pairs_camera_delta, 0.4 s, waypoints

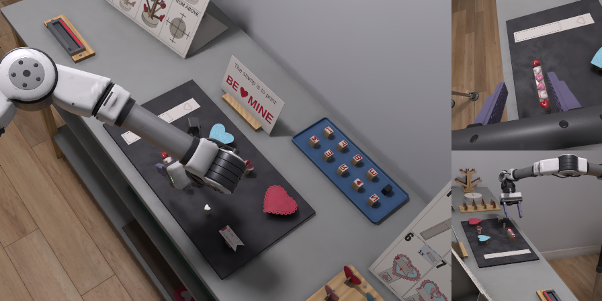R -112 23 1091, -49 -7 87, 79 -46 41, 60. Base. Camera 1040, 9 -56 -82

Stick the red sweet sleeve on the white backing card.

position x=-2 y=-2 z=+50 rotation rx=-0.4 ry=+0.2 rz=-0.2 grip=-24
